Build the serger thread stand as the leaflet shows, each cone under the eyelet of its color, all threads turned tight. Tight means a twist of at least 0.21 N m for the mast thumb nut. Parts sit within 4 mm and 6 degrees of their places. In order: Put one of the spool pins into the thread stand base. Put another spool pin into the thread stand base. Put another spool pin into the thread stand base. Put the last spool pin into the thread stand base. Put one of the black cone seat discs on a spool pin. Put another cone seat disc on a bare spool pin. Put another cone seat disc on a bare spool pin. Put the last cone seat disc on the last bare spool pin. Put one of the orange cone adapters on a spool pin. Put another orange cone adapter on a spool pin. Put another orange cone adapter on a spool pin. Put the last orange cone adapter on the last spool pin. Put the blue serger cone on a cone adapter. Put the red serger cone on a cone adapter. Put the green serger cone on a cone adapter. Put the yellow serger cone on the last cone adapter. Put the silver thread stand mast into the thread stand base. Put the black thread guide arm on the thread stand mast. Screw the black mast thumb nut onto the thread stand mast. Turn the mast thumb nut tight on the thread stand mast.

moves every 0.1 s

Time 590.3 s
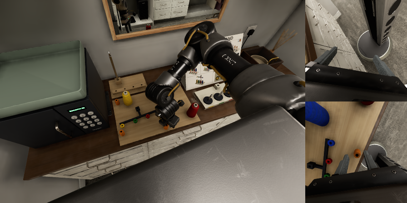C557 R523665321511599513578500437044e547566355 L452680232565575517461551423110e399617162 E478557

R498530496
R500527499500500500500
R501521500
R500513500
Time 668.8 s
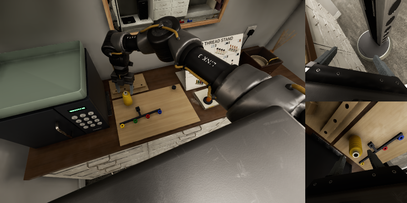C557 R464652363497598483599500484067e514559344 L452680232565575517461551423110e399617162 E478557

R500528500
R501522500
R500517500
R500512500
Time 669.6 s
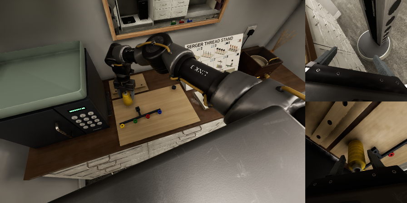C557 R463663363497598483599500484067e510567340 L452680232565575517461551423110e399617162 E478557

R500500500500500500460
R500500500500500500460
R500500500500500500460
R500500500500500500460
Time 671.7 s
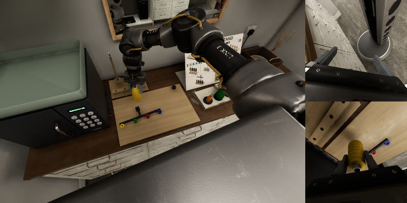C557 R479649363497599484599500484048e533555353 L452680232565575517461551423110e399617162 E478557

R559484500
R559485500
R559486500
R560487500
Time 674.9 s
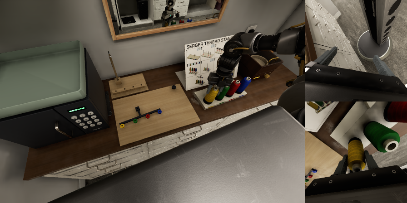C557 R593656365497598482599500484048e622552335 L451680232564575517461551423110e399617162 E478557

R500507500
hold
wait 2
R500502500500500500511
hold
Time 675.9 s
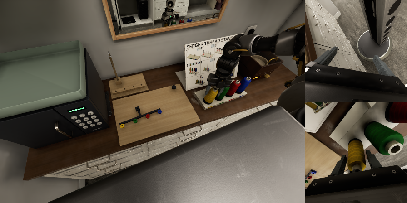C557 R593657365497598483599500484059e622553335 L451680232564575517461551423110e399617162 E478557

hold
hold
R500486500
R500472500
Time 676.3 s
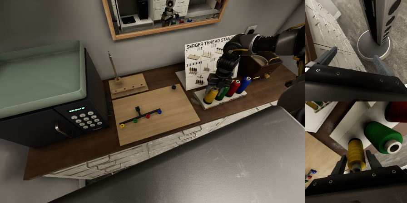C557 R593655365497598483599500484059e623552335 L451680232564575517461551423110e399617162 E478557

R500462500
R497460500501500500500
R485461503503498500500
R471464508505496499470
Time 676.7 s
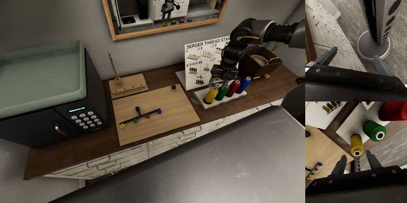C557 R590639366497599485599501484059e626546332 L451680232564575517461551423110e399617162 E478557

R458470513507496498500e483483514
R450475515508496498500e476484519
R447480515509495499500e470485521
R447483515509495500500
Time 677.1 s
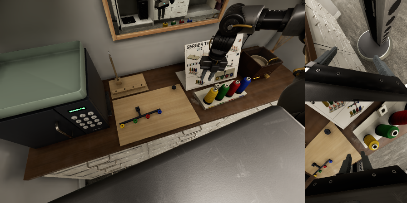C557 R572629371500600496600500491029e617540339 L452680232565575517461551423110e399617162 E478557

R447485515509495500500
R446486515509495500500e460480520
R446487516509495500500e456479519
R445487516509495500500
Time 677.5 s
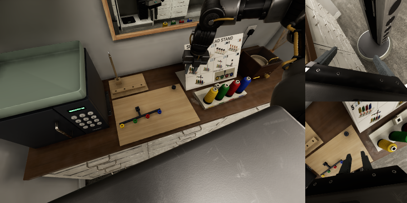C557 R550623377500600509600500498029e601532347 L451680232564575517461551423110e399617162 E478557

R446488515509495500500
R447488515509495500500
R446487516509495501500
R446488516509495501500
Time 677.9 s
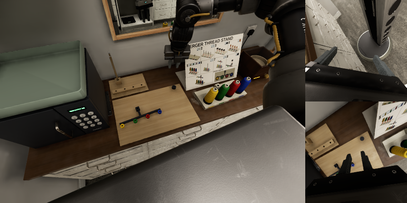C557 R528618384499598522600500505029e583529353 L452680232564575517461551423110e399617162 E478557

R445487515509495501500e452492506
R445487515510495501500e452491503
R445486515510495501500
R446486515509495501500
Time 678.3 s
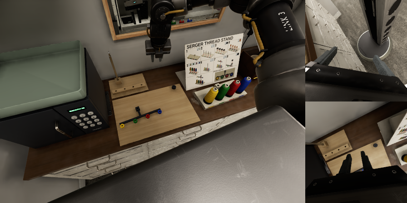C557 R505612390496594534599500512029e563526354 L452680232564575517461551423110e399617162 E478557

R446486515509495501500
R446486516509495502500
R445485516509495502500
R445486515509496502500
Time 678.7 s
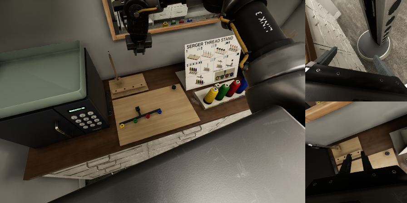C557 R483607397492589544598500519029e544525353 L451680232564575517461551423110e399617162 E478557

R444488515509496502500
R445491515509495502500
R444494516509495503500
R446498516509495503500
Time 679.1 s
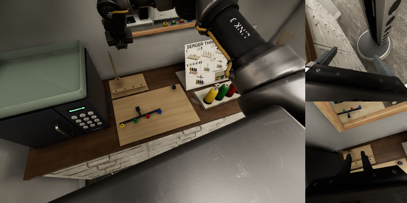C557 R460603403486583554597500525029e525528347 L452680232564575517461551423110e399617162 E478557

R453503514508496502500
R464507511506497502500
R480505506
R493502503
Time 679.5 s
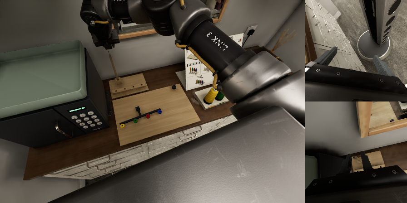C557 R445605407482578559596500529029e512534342 L452680232565575517461551423110e399617162 E478557

hold
hold
hold
hold
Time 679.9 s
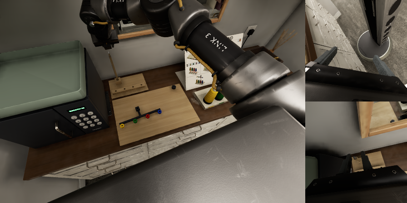C557 R444604407482578560596500529029e511535341 L451680232564575517461551423110e399617162 E478557

R493510502502502500500
R488520504502504500500
R490532503502504500500
R496536502
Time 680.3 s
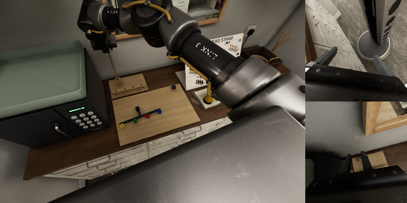C557 R441612409484577562597500525029e505542338 L452680232564575517461551423110e399617162 E478557

R499536500
R501530500
R502523500
R501517500
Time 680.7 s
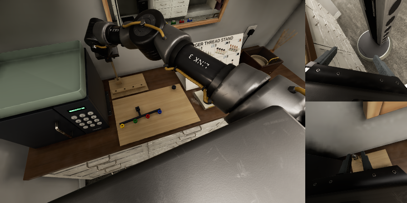C557 R441625409484576563597500525029e503551337 L451680232564575517461551423110e399617162 E478557

R499509499
hold
R500500500
R501500500500500500471
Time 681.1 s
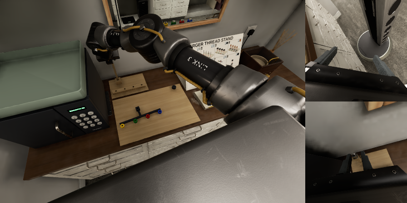C557 R441627409484576563597500525029e503553337 L452680232565575517461551423110e399617162 E478557

hold
hold
hold
hold
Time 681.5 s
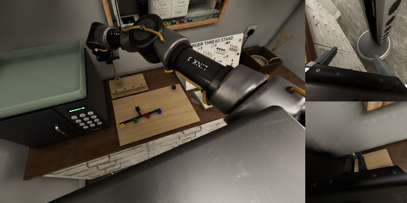C557 R441627409484576563597500525012e503553337 L452680232565575517461551423110e399617162 E478557

hold
R500490500
R500480500
R500472500
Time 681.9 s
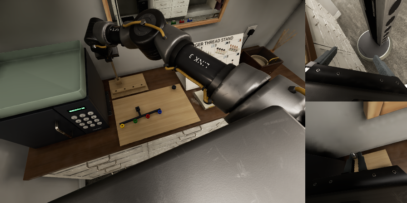C557 R441623408484576563597500525011e503551337 L452680232565575517461551423110e399617162 E478557

R503471499
R512470498500499500500
R524469495e537469521
R537473493499498501500
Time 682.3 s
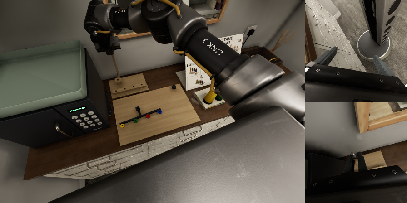C557 R447610407484576563597500526011e511540342 L452680232565574517461551423110e400617162 E478557

R546479492499498500500
R551486491500498500500
R551489490500497500500
R551491489
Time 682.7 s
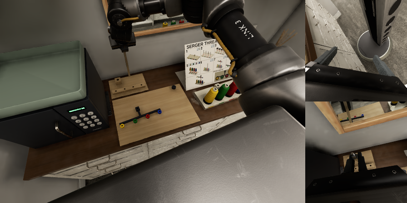C557 R467604403481576562596500530011e534531351 L451680232565575517461551423110e399617162 E478557

R551493489499498500500
R552494489499498500500
R552496490499497499500
R547497491500497500500e548491500
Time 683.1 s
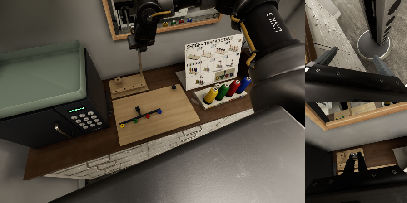C557 R485602399479576561595500532011e556527354 L451680232565575517461551423110e399617162 E478557

R540498492500498500500e543493498
R524498494e524499499
Re509501500
R500501500
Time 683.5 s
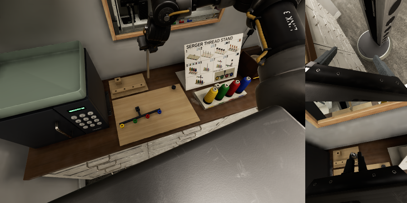C557 R496601397478576561594500534011e568525354 L451680232564575517461551423110e399617162 E478557

hold
hold
B500500494
B500500480
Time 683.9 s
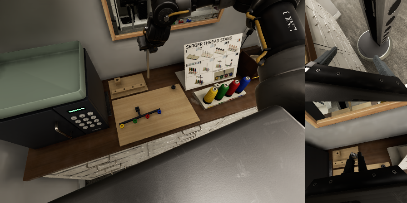C557 R496602397478577561594500534011e567526355 L452680232565575517461551423110e400617161 E478557

R502499500 B500500463
B500500451
R503500501 B500500446
B500500453
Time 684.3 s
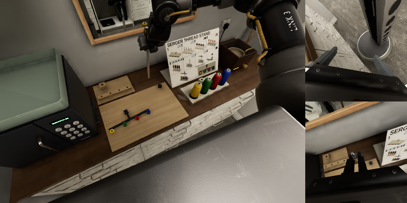C557 R496602397478577560594500534011e566526355 L451680232564575517461551423110e400617160 E478557

B500500469
R498499498 B500500487
R496499498
hold
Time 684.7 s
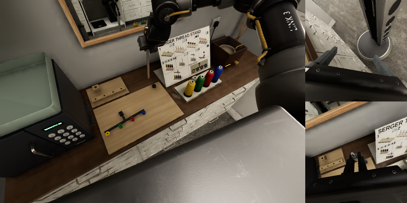C557 R496602397478576561594500534011e568526354 L452680232565575517461551423110e399617162 E478557

hold
hold
hold
hold
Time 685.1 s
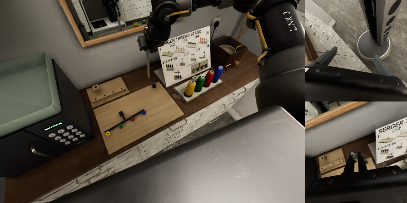C557 R496602397478577560594500534011e568526354 L451680232564575517461551423110e399617162 E478557

R499499499
hold
hold
hold
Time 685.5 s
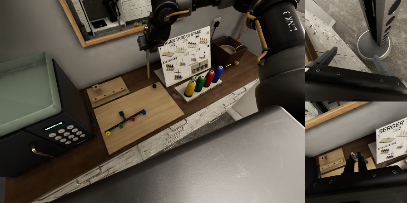C557 R496602397478577561594500534011e568526354 L452680232565575517461551423110e399617162 E478557

R517500500500499500500
R533500499500498500500
R548501500500497500500
R554502502500496500500
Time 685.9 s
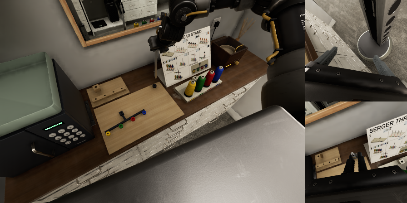C557 R510602397476577560593500537011e581527353 L452680232565574517461551423110e399617162 E478557

R557504504500496500500
R556505506500496500500e563513479
R554506507500496500500e558514476
R554507508500496500500e554514473
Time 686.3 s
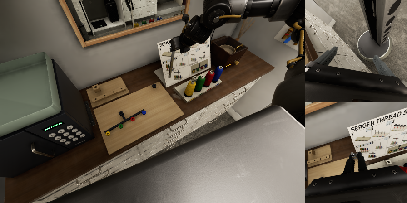C557 R532604400473577558591500542011e606532345 L451680232565575517461551423110e399617162 E478557

R554508509500496500500e550516471
R555509511500496500500e544515471
R554509512500496500500
R553510513500496500500
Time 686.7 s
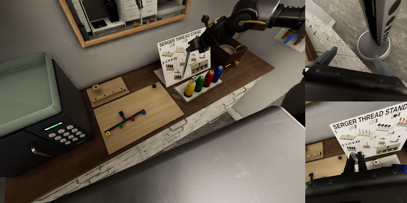C557 R555608405470577556588500548011e624538333 L451680232564575517461551423110e399617162 E478557

R553511513500496500500
R551511514500496500500
R545510513500497500500
R535508510501498500500
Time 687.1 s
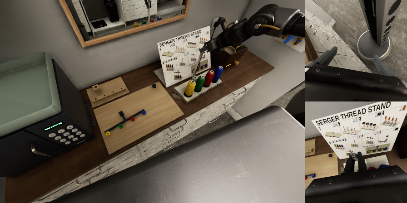C557 R574613410466577555585500552011e633544324 L451680232564575517461551423110e399617162 E478557

R520505506
R507502502500499500500
hold
hold
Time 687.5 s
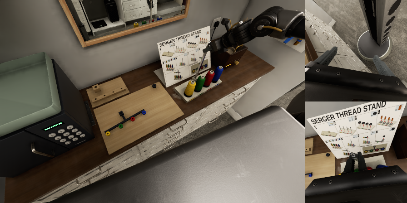C557 R578614411466577554585500553011e635545323 L451680232564575517461551423110e399617162 E478557

hold
hold
R501505501
R502511502
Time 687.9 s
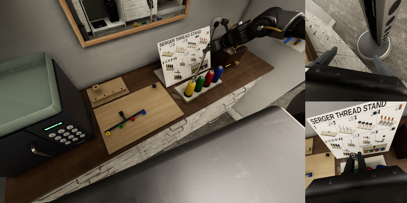C557 R578615411466577554585500553011e635545323 L451680232564575517461551423110e399617162 E478557

R502513502
R501511501
R500506500
R500502499500501500500
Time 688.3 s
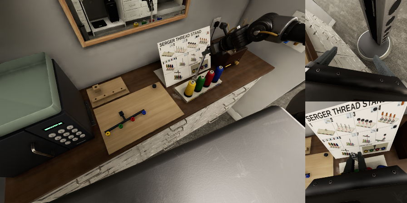C557 R578619412466577554585500553011e634547323 L451680232564575517461551423110e399617162 E478557

hold
hold
hold
hold
R500512499
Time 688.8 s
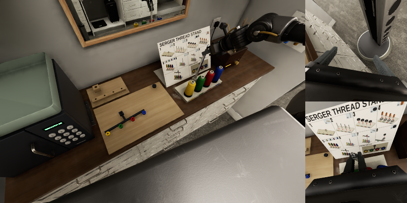C557 R578619412466576555585500552011e634547324 L451680232564575517461551423110e399617162 E478557

R500522499
R500524500
R500518501e495502503
R500509500
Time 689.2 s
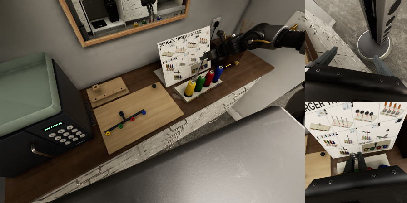C557 R578628412466577555585500552011e633549325 L451680232564575517461551423110e399617162 E478557

hold
hold
hold
hold
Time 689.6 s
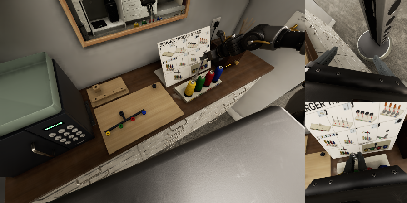C557 R578628412466576555585500552011e633549325 L452680232565575517461551423110e399617162 E478557

R500502500499500500510
hold
hold
hold
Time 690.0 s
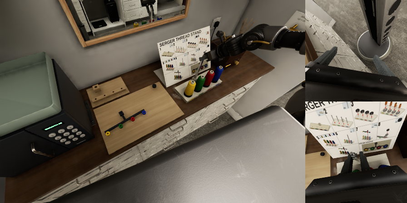C557 R578628411466577555585500552021e633549326 L452680232565575517461551423110e399617162 E478557

hold
hold
hold
hold
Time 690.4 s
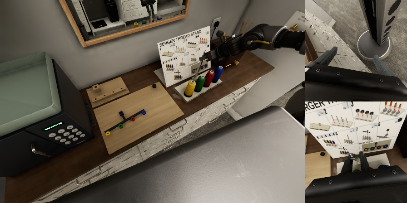C557 R578628412466577555585500552021e633549326 L451680232564575517461551423110e399617162 E478557

R500499500
hold
hold
hold
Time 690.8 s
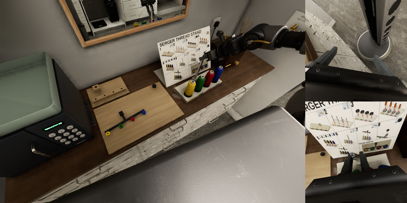C557 R578628412466577555585500552021e633549325 L451680232564575517461551423110e399617162 E478557

R500486499
R500472500
R499462500
R498461499
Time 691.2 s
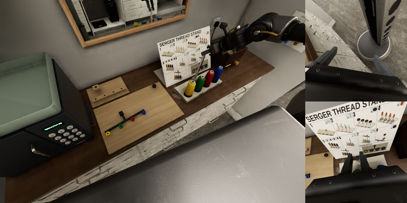C557 R578617411466576555585500552021e634546324 L451680232564575517461551423110e399617162 E478557

R493462496499500499500
R484465492497499498500
R469479484495499497500
R457496477493499496519e481484519
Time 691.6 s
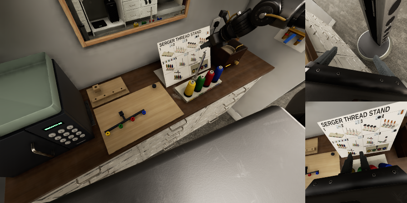C557 R569605407468580551585501553021e633542325 L451680232564575517461551423110e399617162 E478557

R450509475493500495500e474484525
R450515475493500495500
R452519474493499496500
R453521474493499496500
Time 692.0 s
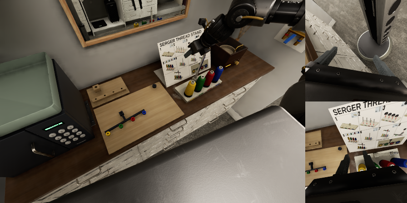C557 R550612396473586543585500553040e622537335 L452680232565575517461551423110e399617162 E478557

R454522474493499496500
R454522475493499496500e455496528
R454523475493499496500e452496526
R454523475494500496500
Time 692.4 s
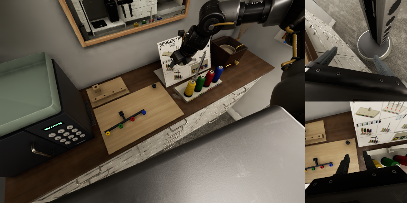C557 R530621386478591534584500554040e604535346 L451680232564575517461551423110e399617162 E478557

R455524474494500496500
R455524475494499496500
R455525474493499496500
R455525475494500496500e442509513
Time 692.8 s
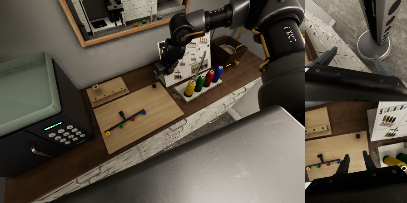C557 R512631375483595526584500555040e582538355 L451680232564575517461551423110e399617162 E478557

R455524475494500496500e442509509
R454524474494499496500
R455524474494499496500
R455523474494499496500
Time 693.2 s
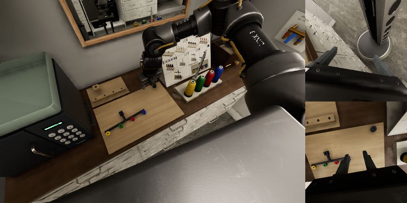C557 R494641365489598517583500555040e558543357 L452680232564575517461551423110e399617162 E478557

R456524474494500497500
R456525474495500497500
R457526474495499496500
R457526474495499496500
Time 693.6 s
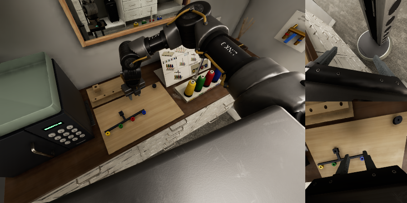C557 R478650356493599510583500556040e535552354 L451680232564575517461551423110e399617162 E478557

R457528475495500497500
R459530476495500497500e452524476
R467528480496499497500e459522476
R475523485497499498500e468518479
